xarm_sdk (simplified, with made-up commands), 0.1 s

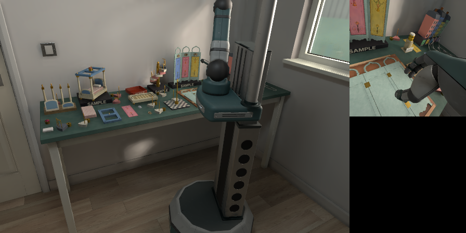R -35 -506 941, 27 -22 -94, -63 -78 0, 46, tips 15 16 124, 21 77 125, 4 77 126. Base. Camera 402 1139 1479, -11 -89 -45, -99 10 3
arm.set_servo_cartesian([-34.8, -506.0, 941.1, -179.8, -20.6, -39.2])
arm.set_gripper_position(406)
arm.move_thumb(15.3, 16.5, 124.0)
arm.move_index(21.2, 77.4, 125.0)
arm.move_middle(4.4, 77.2, 125.6)
base.move(0.0, 0.0, 0.0)

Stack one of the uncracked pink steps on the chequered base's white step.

arm.set_servo_cartesian([-34.4, -504.8, 940.9, -179.9, -20.7, -39.2])
arm.set_gripper_position(405)
arm.move_thumb(15.4, 16.2, 124.0)
arm.move_index(20.9, 76.8, 124.8)
arm.move_middle(3.6, 77.5, 124.9)
base.move(-50.4, 1.6, -3.9)
